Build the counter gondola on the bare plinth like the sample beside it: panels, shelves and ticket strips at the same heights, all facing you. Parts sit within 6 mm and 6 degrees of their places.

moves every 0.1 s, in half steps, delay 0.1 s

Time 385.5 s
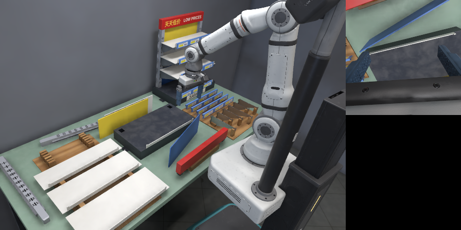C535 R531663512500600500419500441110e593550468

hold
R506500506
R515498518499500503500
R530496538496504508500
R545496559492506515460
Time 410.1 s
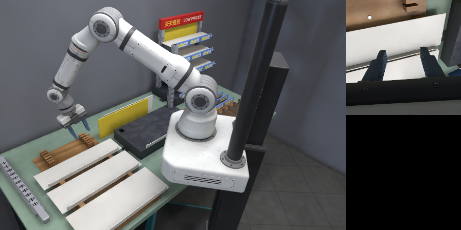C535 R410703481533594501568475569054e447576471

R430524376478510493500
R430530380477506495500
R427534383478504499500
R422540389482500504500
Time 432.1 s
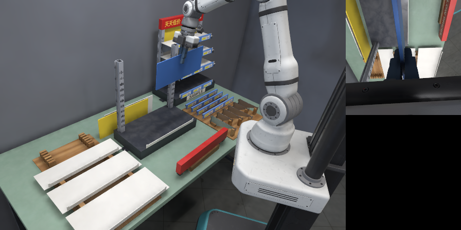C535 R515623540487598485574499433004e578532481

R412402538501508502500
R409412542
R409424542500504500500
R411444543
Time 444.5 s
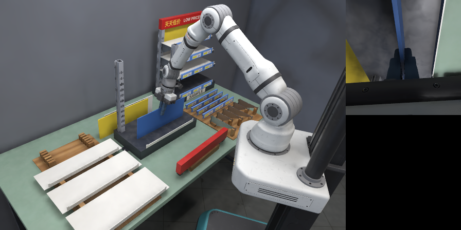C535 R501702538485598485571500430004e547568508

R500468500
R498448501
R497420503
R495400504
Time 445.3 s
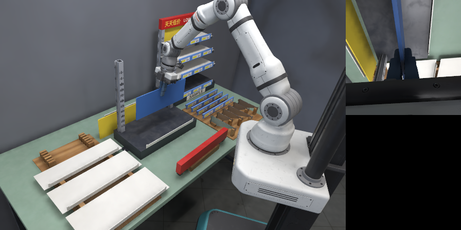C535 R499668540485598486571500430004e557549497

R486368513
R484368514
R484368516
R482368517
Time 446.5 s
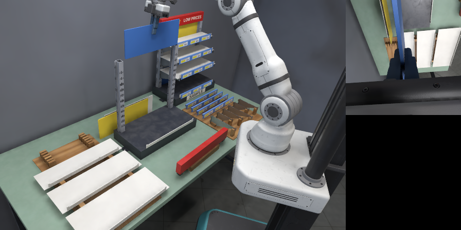C535 R483601555486598484572499431004e556550497

R480504517
R489506510
R496504506
hold
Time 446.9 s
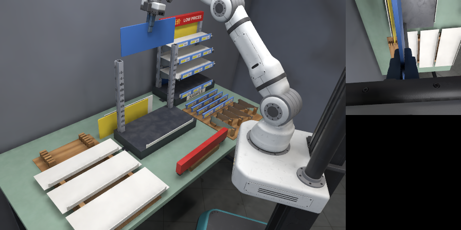C535 R480602558486598484572499431004e553555500

hold
hold
R499500498
R499502498
R499506498500502500500
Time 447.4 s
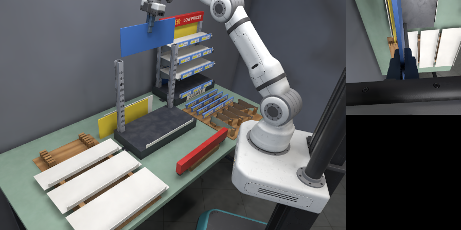C535 R480602557486598484572499431004e553555500

R500508500
R499508498
hold
R502502499
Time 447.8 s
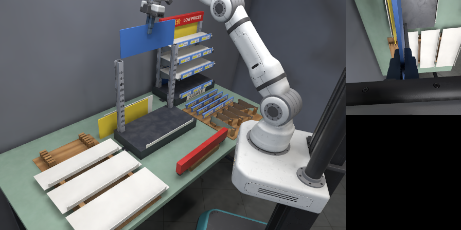C535 R480604557486598485571499430004e553554500

R502500499
hold
hold
hold
R500500500503500501500
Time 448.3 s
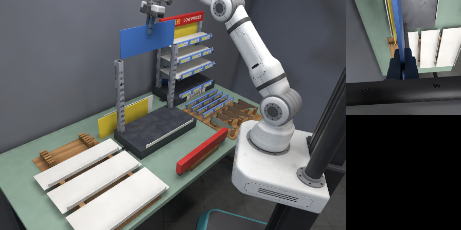C535 R480604557486598485571499430004e553554500

R500506500
R502510499
R500514500
R500518500
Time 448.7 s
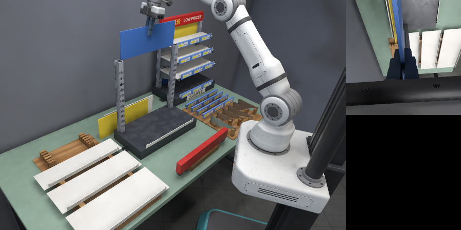C535 R480606557485598486571500430004e554553499

R500516500
R500510500
R502504499
hold
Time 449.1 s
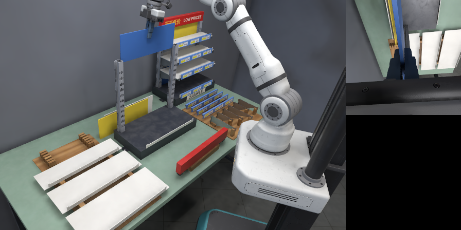C535 R480609557485598486571500430004e554553499

hold
hold
R501508502
R501518502
R500538500
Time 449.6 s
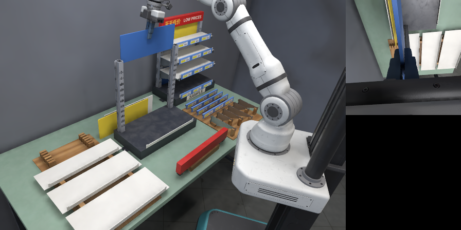C535 R480611557485598486571500430004e554553499

R500556500
R500580500
R500596500
R500606500
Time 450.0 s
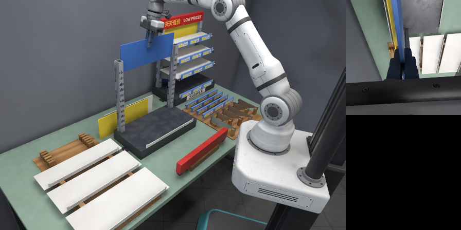C535 R480626557485598486571500430004e553554500

R500608500
R500608500
R501608502
R501610502
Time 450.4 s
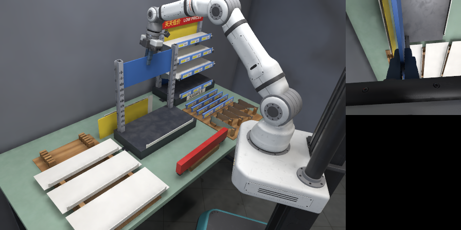C535 R480648557485598485572500430004e550559503

R500608500
R500608500
R500608500
R500608500
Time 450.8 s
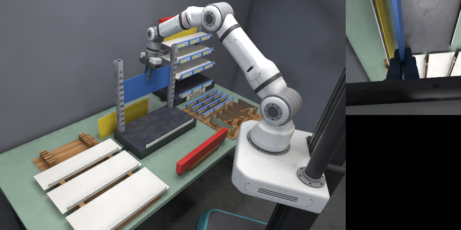C535 R480670557486598485572500430004e546568507

R500608500
R500608500
R499604503
R498590501
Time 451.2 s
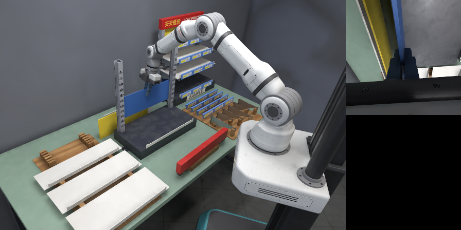C535 R480692557486598485572500430004e541579512

R498570501
R498542501
R500520500
R498506501
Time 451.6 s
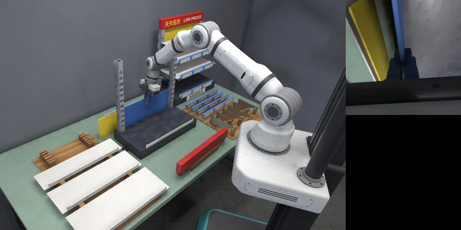C535 R480702557486598486572500430004e539586514

hold
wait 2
R500500500499500503521
hold
hold
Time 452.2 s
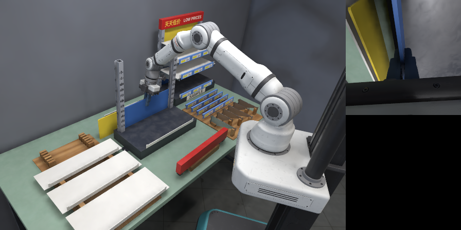C535 R480703557487598486572500430006e539586514

R500500500
hold
hold
hold
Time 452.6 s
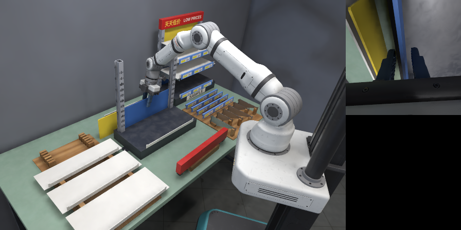C535 R480703557486598486572500430025e539586514

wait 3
R500490500
R500478500
R500460500
R500444500
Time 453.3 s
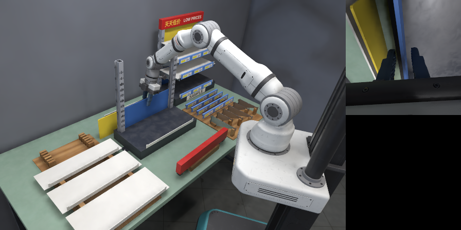C535 R480699557486598485572500430025e540583513

R505422496504498499500
R511406490507492496500
R522392478511486490500
R531386466516480486500
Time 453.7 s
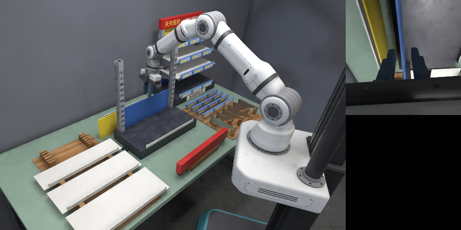C535 R482681555489599489575501434025e544570507

R540384455520476483500
R547388446521476482500
R549398445518478485500
R547412450515482489500
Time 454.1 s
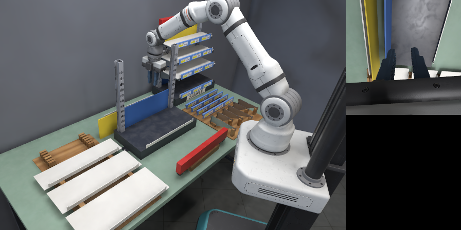C535 R490659545500600502585501447025e551551493

R538436462510488492500
R525460475506494494500
R513482487
hold
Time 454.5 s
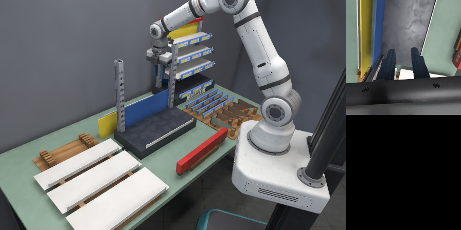C535 R496649540504600508588500452025e557543485

hold
hold
R500498500 B502500498
B508500494
B516500486
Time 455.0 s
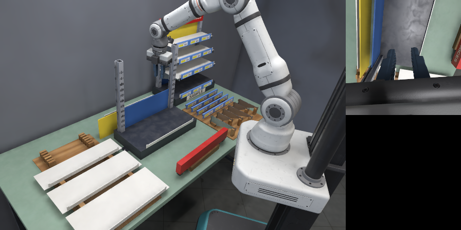C535 R495649540504600508588500452025e556543486

B525499476
R499502503 B533499466
B539498459
R501502502 B544497454
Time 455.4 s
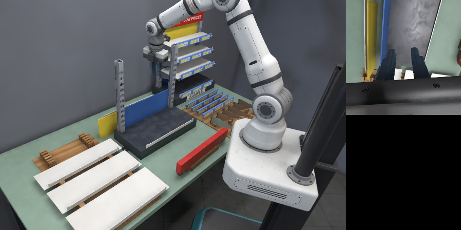C535 R490649548505600508585500448025e546543493

B547496450
B548496450
B547495452
B543494458
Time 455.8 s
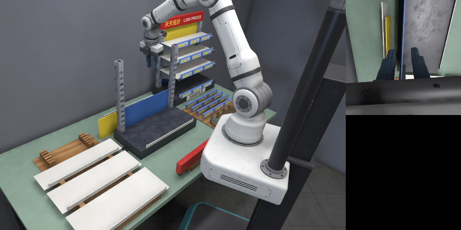C535 R485649568506600507579500438025e535543506

B538493467
B532492479
B524491492
R497498497 B515490502
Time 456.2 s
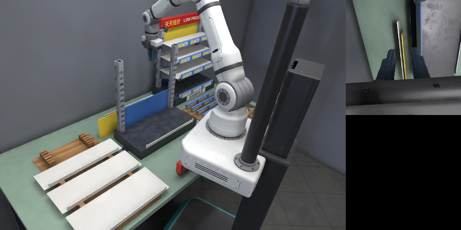C535 R485649586507600506571500430025e528543517

hold
R503496497
hold
hold
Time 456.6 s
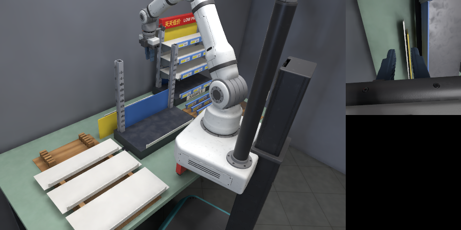C535 R481649587507600506571500430025e525543518

hold
R500514500 B500500500
R501530502
R500560506
